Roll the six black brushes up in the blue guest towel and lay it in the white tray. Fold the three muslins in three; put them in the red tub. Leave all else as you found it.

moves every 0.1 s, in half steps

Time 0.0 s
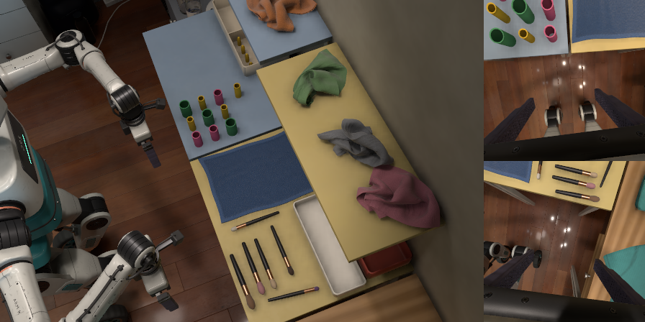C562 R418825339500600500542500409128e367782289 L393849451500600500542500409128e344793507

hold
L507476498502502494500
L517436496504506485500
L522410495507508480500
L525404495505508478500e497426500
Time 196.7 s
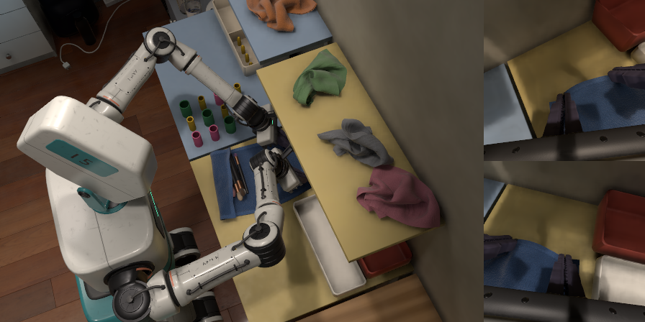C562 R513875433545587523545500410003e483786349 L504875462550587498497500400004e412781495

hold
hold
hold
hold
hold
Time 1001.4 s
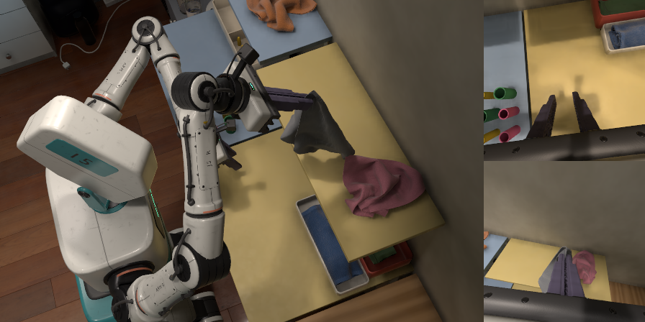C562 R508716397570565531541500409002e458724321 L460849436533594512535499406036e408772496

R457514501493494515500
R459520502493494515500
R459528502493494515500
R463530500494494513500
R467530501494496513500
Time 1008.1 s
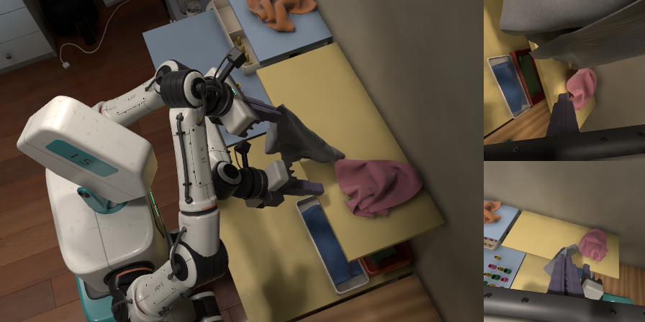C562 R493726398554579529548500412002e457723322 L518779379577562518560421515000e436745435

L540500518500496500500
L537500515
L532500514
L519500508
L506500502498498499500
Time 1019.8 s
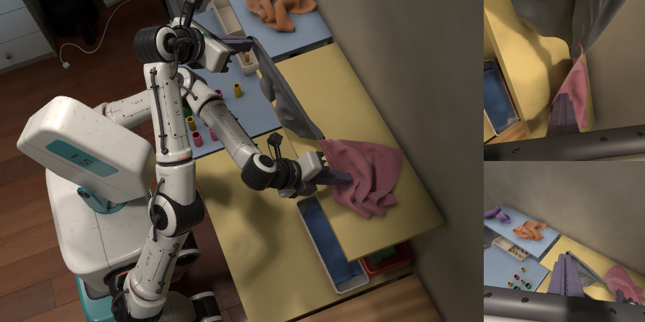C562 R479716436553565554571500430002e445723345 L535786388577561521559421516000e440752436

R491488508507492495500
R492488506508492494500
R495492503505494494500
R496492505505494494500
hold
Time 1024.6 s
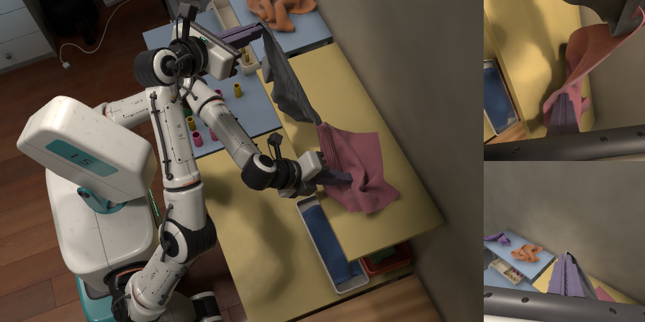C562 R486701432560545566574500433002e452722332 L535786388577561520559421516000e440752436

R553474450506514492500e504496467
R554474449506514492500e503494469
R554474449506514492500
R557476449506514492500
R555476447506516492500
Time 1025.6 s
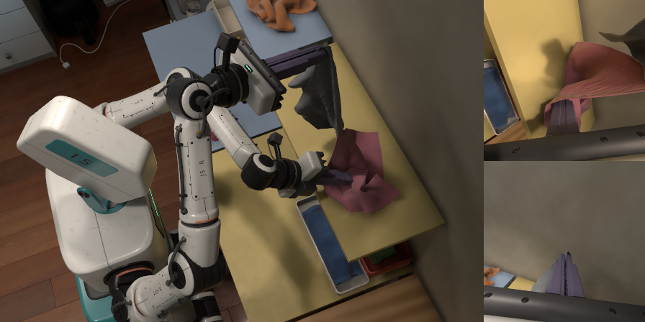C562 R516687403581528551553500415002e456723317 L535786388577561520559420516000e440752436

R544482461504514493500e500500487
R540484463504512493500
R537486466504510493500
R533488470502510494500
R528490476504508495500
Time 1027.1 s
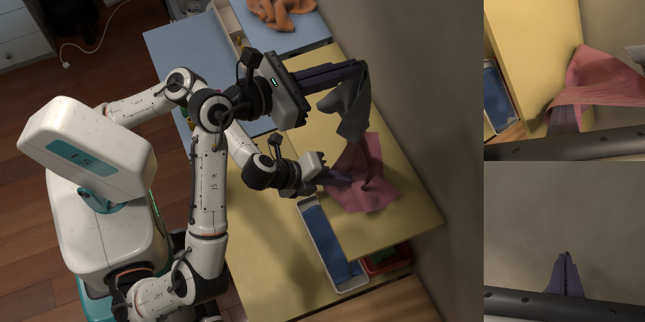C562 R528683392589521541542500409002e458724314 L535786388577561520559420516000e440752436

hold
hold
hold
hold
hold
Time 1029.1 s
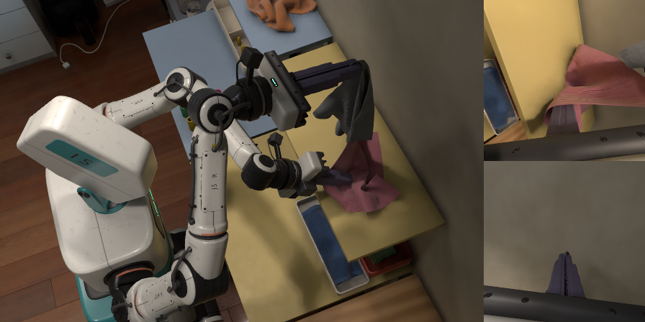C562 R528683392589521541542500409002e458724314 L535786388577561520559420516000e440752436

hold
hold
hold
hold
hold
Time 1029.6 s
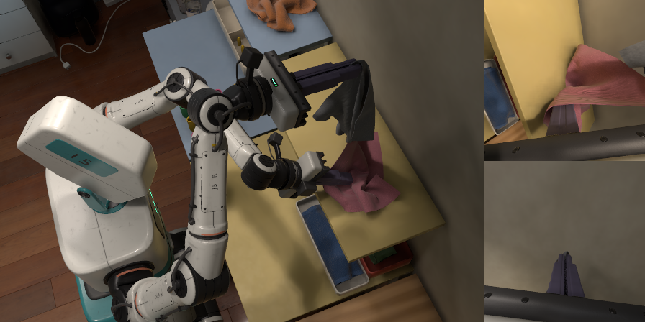C562 R528683392589521541542500409002e458724314 L535786388577561520559420516000e440752436

hold
hold
hold
hold
hold
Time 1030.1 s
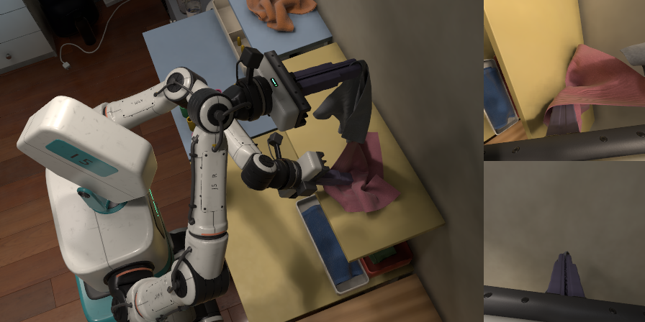C562 R528683392589521541542500409002e458724314 L535786388577561520559420516000e440752436

hold
hold
hold
hold
hold
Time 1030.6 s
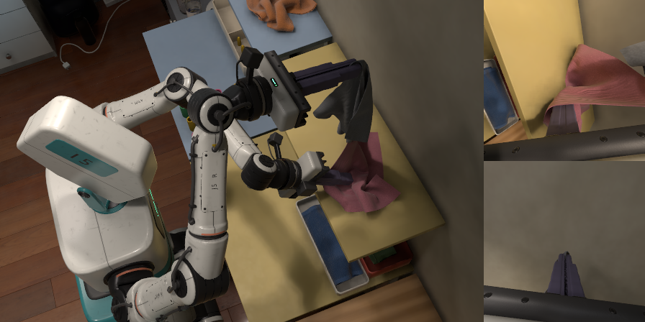C562 R528683392589521541542500409002e458724314 L535786388577561520559420516000e440752436

hold
hold
hold
hold
L494500498
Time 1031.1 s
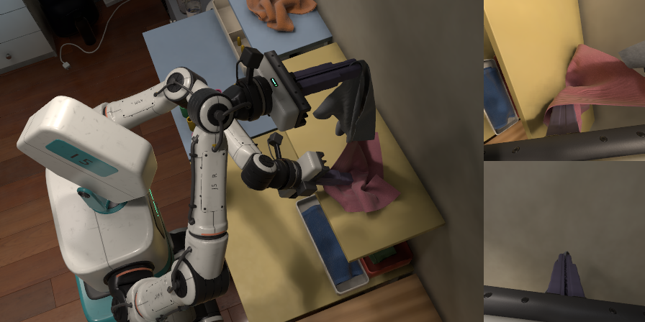C562 R528683392589521541542500409002e458724314 L535786388577561520559420516000e440752436

L488494495500500500500
L485488496498498499500
L483482496496498499500
R502502501500502500500 L483476496495498496500
L481476494495496496500
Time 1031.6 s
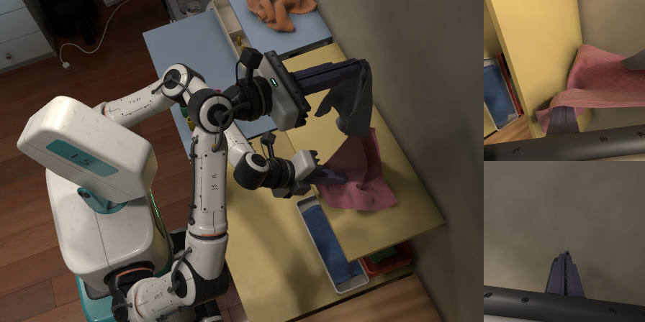C562 R528682392589520541542500409002e458724314 L531782387578560520557420518000e438750437

L481478494493496496500
L481478494491496495500
L481476497488494492500
L479476497484490491510
L479478497478486489509
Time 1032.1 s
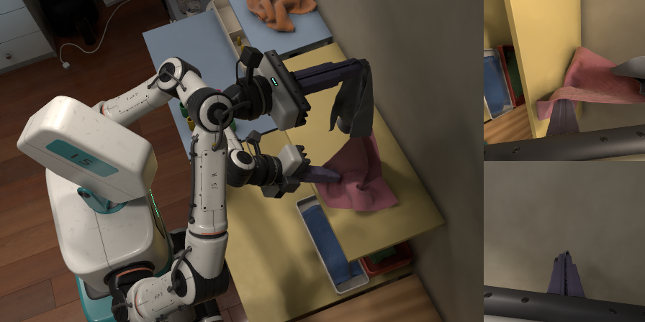C562 R529683392589520541541500409002e458724314 L526776386580557518552419528000e436747439

L479480497473486488514
L482484500475488489500
L486488501481490492500
L489490501484490491500
L492490501484490491507
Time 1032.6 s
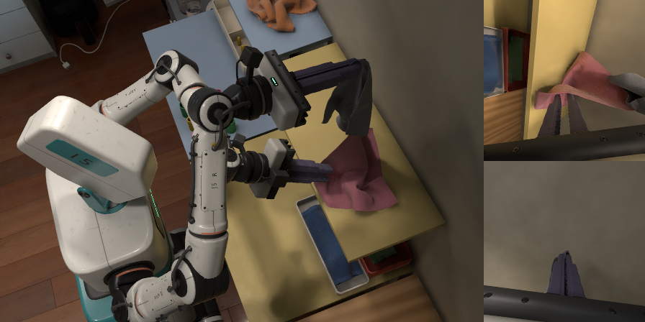C562 R529683392589520541541500409002e458724314 L521772386583553516539423550014e435746443

L492490501481490492500
L490490502481490492500
L492490504481490492500
L493490502481490492506
L493492502484490491500
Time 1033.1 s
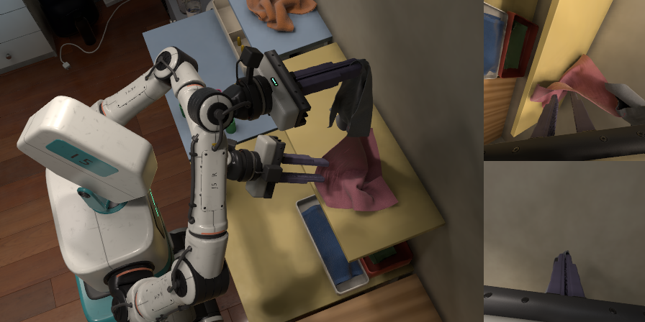C562 R529683392589520541541500409002e458724314 L519769386586548515528430566027e434746446

L493492502484490491500
L495490503482492493500
L496490505482492493505
L496492505482492493500
L497492503484492494500
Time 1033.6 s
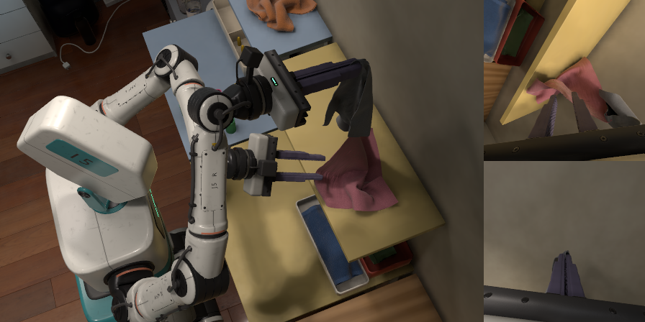C562 R528683392589520541541500409002e458724314 L517766387589544515516441579032e434747448

L497492503484492494500
L496492502484492494504
L497492503484494494500
L497492503484494494500
L496494505484494494500
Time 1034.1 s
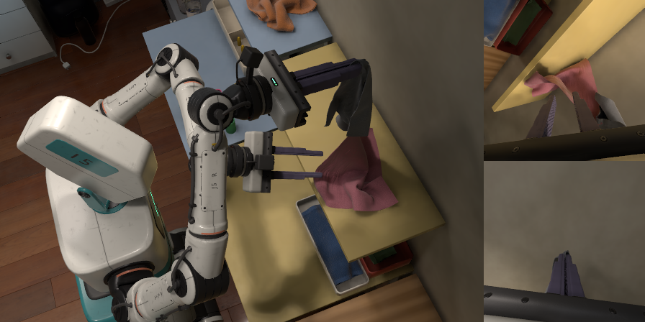C562 R529683392589520541541500409002e458724314 L516764388590541514507454589036e434748450

L496492505482492493505
L496490505477490493500
L496488505471490491504
L496490505471490491500
L496490505472490492503
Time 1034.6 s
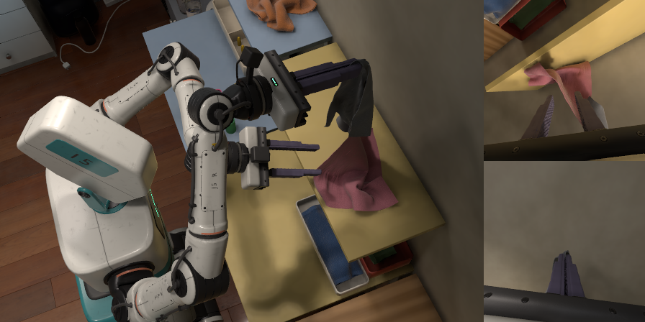C562 R529683392589520541541500409002e458724314 L515761389592538513497476597045e435750452

L498490506472492492500
L498492506475492492500
L499494504478492495500
L499494502481494494500
L499496502
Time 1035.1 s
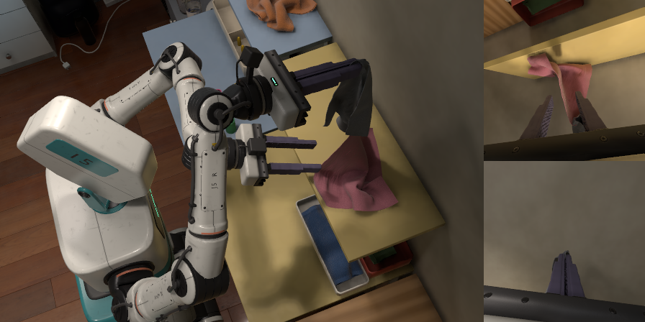C562 R529683392589520541541500409002e458724314 L515759390593534511489499599048e435752454

L499498502497498500503
hold
L500500500500500500500
hold
L500502500500500500503
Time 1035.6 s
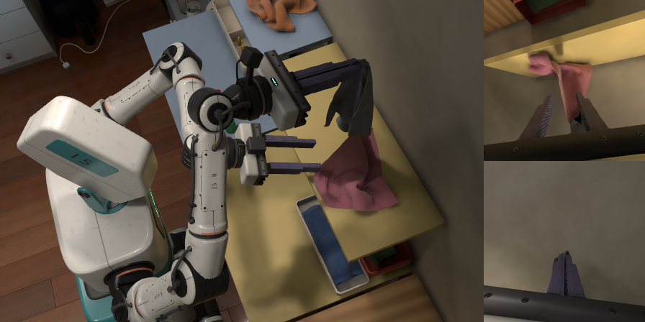C562 R529683392589520541541500409002e458724314 L514759390593534511488500599051e435752454

hold
hold
hold
hold
L501490498500500497496
L503482500500500497492
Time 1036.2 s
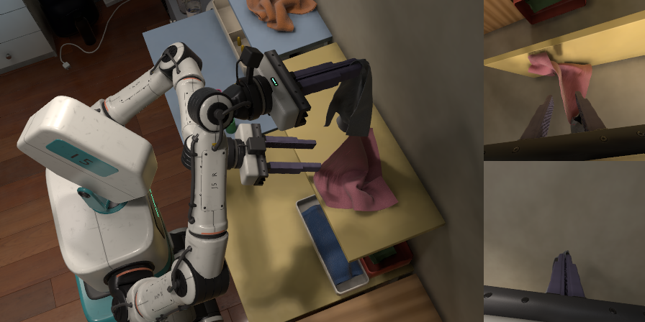C562 R529683392589520541541500409002e458724314 L515758390593534511488500599047e435752454

L503474500501500496500
L501472498501500496496
L503470497500500494500
L503470497501502493497
L503474500
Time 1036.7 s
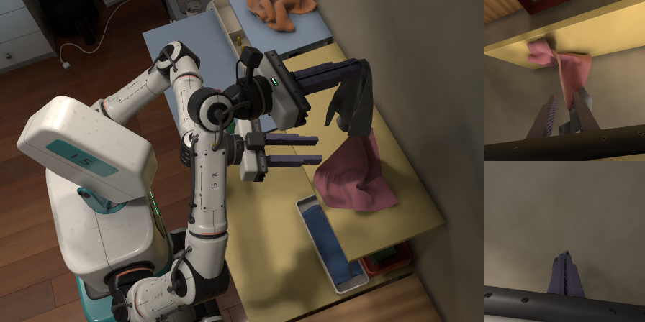C562 R529683392589520541541500409002e458724314 L515752390595530511488501599036e434750453

L502478501501500496500
L501488498
L501496498
hold
hold
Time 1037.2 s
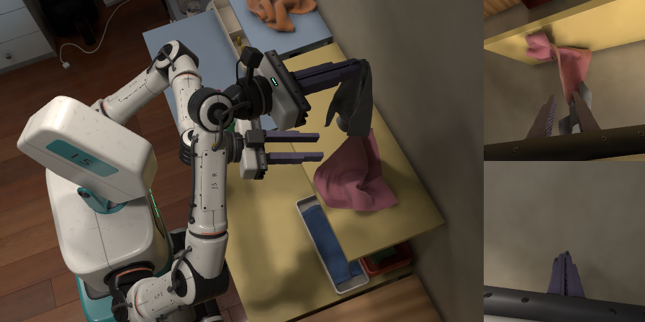C562 R529683392589520541541500409002e458724314 L516748390595527511488500599036e434749453

L512502502
L525504505500498500500
R500500500 L536506507500496500500
L542506507
L545506509500498500500
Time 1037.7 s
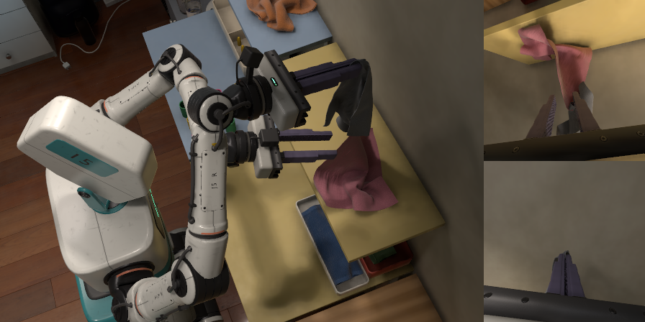C562 R528683392589520541541500409002e458724314 L523749391595528513486500599036e436750451

L546508508500496500500
L546508508
L543506508500498500500
L536504507498498499500
L527504505
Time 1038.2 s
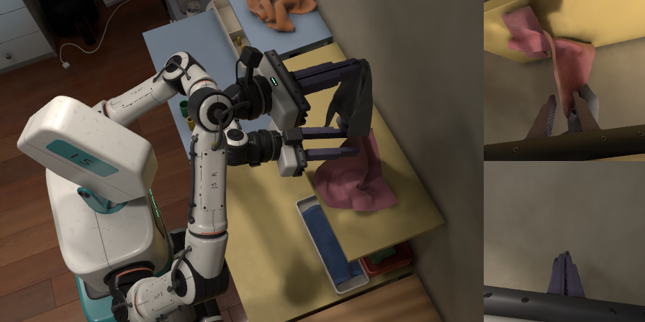C562 R528683392589520541541500409002e458724314 L535751393595528516483501599036e438753447

L516502503500498500500
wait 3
L500500500
hold
L500500500500500500464
L500500500
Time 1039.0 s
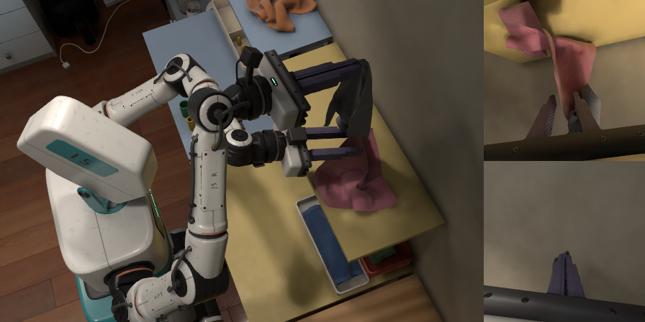C562 R528683392589520541541500409002e458724314 L537751394595528517483500598036e439753446

hold
hold
hold
hold
hold
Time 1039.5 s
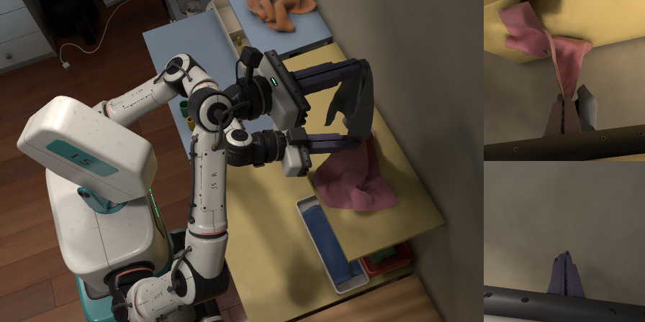C562 R528683392589520541541500409002e458724314 L537751394595528517482500598002e439753446

hold
hold
hold
hold
hold
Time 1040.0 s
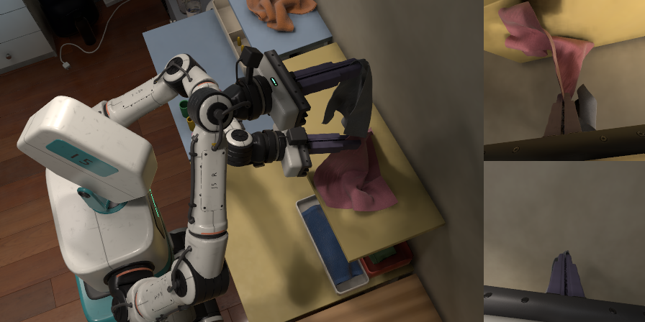C562 R528683392589520541541500409002e458724314 L537751394595528517483500598002e439753446

hold
hold
hold
hold
hold
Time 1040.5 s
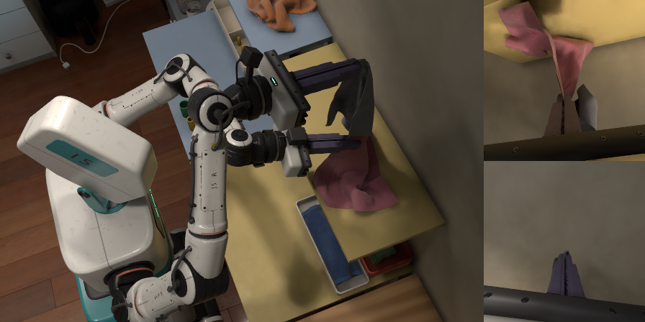C562 R528683392589520541541500409002e458724314 L537751394595528517483500598002e439753446

hold
hold
hold
hold
hold
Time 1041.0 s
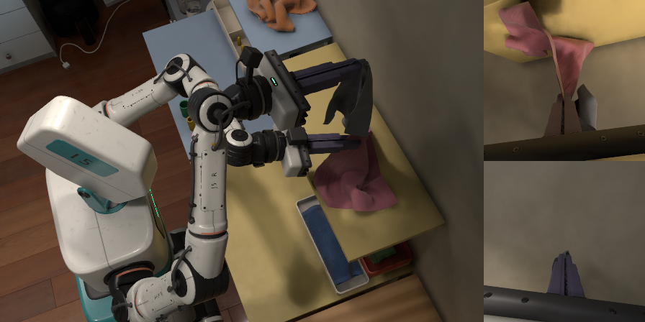C562 R528683392589520541541500409002e458724314 L537751394595528517483500598002e439753446

hold
hold
hold
hold
hold
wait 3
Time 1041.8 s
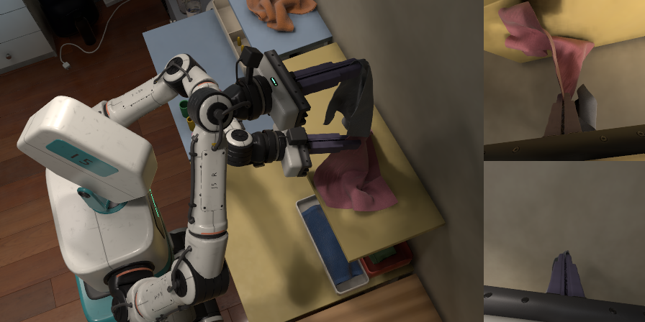C562 R528683392589520541541500409002e458724314 L537751394595528517483500598002e439753446

hold
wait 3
L500506500
L500514500
L502516501
L502516501
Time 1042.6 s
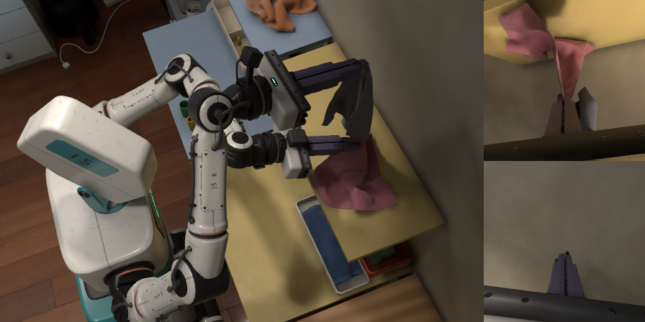C562 R528683392589520541541500409002e458724314 L537753394595528517483500598002e439754447

L500516500
L500516500
L500518500
L500518500
L502516501
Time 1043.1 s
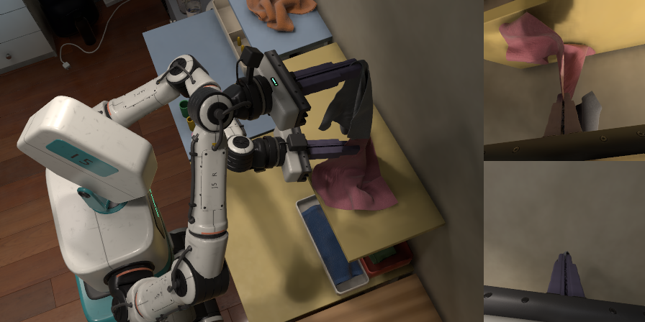C562 R528683392589521541541500409002e458724314 L537758394595527517482500598002e440756448

L502516501
L501518498
L501518498
L500514500
L500508500
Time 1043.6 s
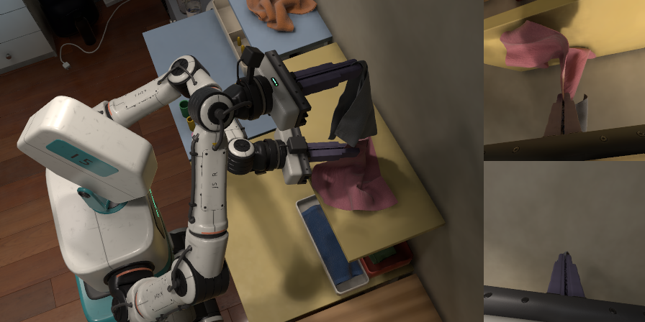C562 R529683392589521540541500409002e458724314 L537760394595527517483501598002e440758448

hold
hold
hold
hold
hold
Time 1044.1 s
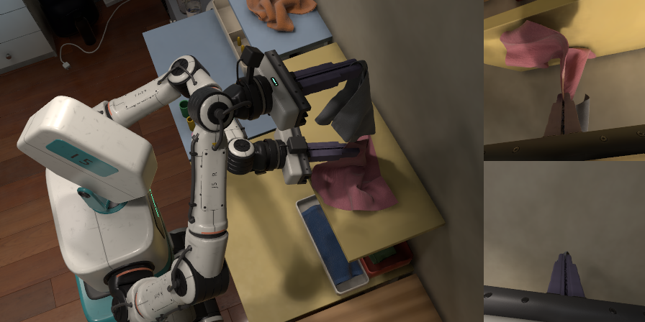C562 R528683392589521541541500409002e458724314 L537760394595527517482501598002e440758448

hold
hold
hold
hold
hold
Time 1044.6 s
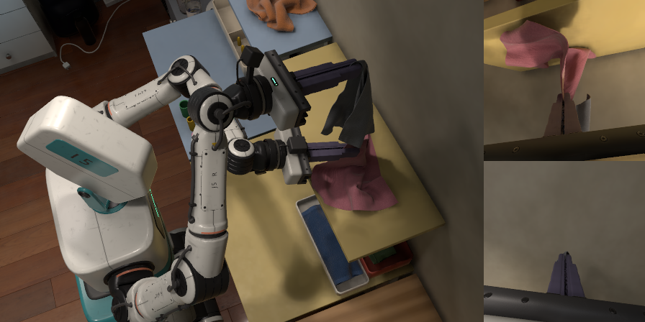C562 R528683392589521541541500409002e458724314 L537760394595527517483501598002e440758448

hold
hold
hold
hold
hold
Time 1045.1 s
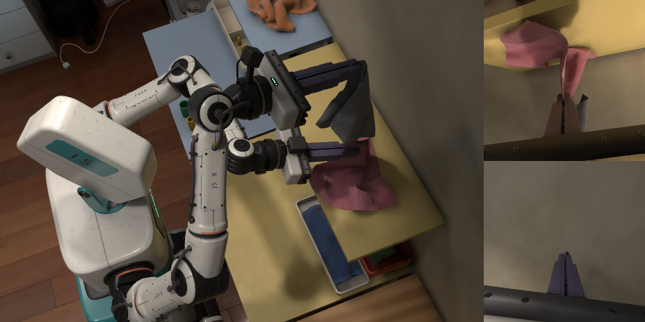C562 R528683392589521541541500409002e458724314 L537760394595527517483501598002e440758448

hold
hold
hold
hold
hold
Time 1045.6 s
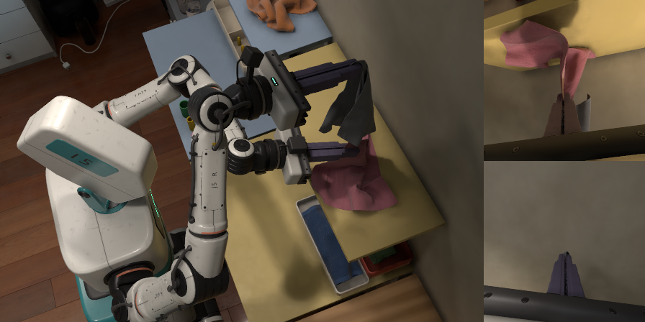C562 R528683392589521541541500409002e458724314 L537760394595527517483501598002e440758448

hold
hold
hold
hold
hold
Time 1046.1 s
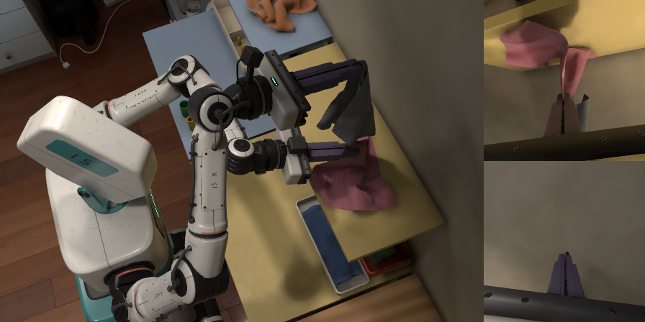C562 R528683392589521541541500409002e458724314 L537760394595527517483501598002e440758448

hold
hold
hold
hold
hold
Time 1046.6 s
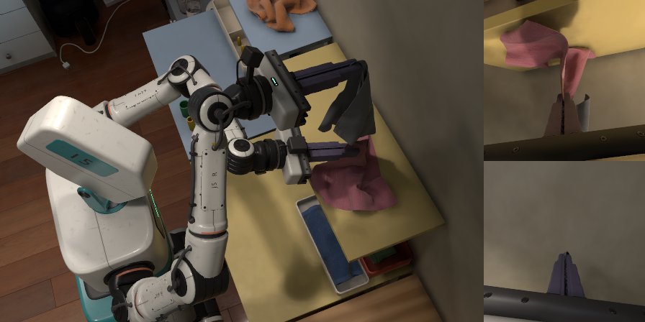C562 R528683392589521541541500409002e458724314 L537760394595527517483501598002e440758448

hold
hold
hold
L500510500
L500514500e498500506
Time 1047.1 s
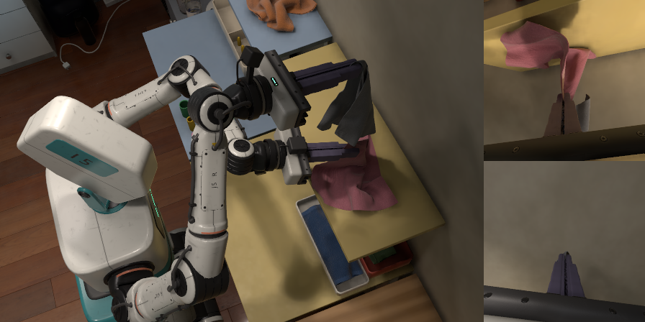C562 R528683392589521541541500409002e458724314 L537761394595527517483501598002e440758448

L502516501e499500504
L503516500
L501518498
L501518498
L500518500
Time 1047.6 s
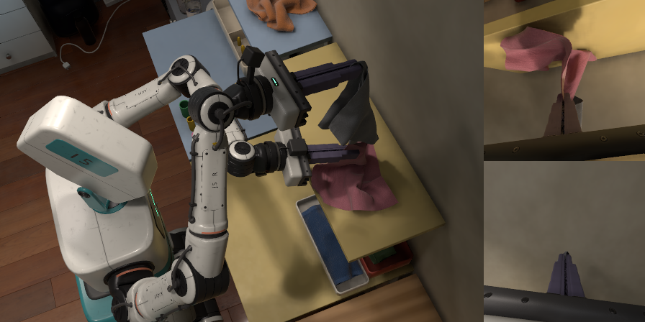C562 R529683392589522540541500409002e458723314 L537763394595527517482501598002e440758449

L500518500
hold
hold
hold
hold
hold
